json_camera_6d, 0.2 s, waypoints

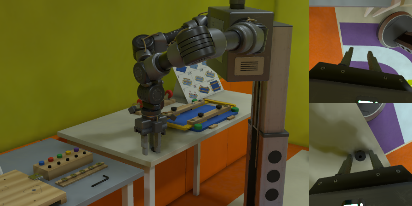R 1 196 1899, 0 96 27, 48 24 -85, 50. L -12 165 1546, 0 96 27, 78 -17 60, 43. Base. Camera 727, 0 -96 -28
{"right": {"position": [0.001, 0.196, 1.899], "rotation": [0.879, -0.132, 0.459, 0.478, 0.237, -0.846], "gripper": 0.050}, "left": {"position": [-0.012, 0.165, 1.546], "rotation": [-0.621, -0.211, 0.755, 0.784, -0.169, 0.598], "gripper": 0.043}, "base": [0.000, 0.000, 0.000]}

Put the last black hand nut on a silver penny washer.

{"right": {"position": [0.001, 0.196, 1.899], "rotation": [0.878, -0.132, 0.459, 0.478, 0.237, -0.846], "gripper": 0.025}, "left": {"position": [-0.012, 0.165, 1.546], "rotation": [-0.621, -0.211, 0.755, 0.784, -0.169, 0.598], "gripper": 0.043}, "base": [0.000, 0.000, 0.000]}
